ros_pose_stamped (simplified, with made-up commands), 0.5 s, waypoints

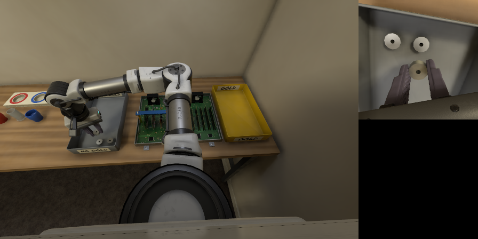R 566 349 882, 0 0 -100, -42 91 0, 25. Base. Head -2 54. Camera 243 -3 1409, 58 -2 -81, -4 -100 0
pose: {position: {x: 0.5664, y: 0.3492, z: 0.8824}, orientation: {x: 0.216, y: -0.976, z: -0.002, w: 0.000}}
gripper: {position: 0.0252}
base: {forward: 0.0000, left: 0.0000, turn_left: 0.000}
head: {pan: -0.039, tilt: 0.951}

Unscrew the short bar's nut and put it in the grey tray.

pose: {position: {x: 0.5444, y: 0.3959, z: 0.8422}, orientation: {x: 0.116, y: -0.993, z: -0.002, w: 0.000}}
gripper: {position: 0.0352}
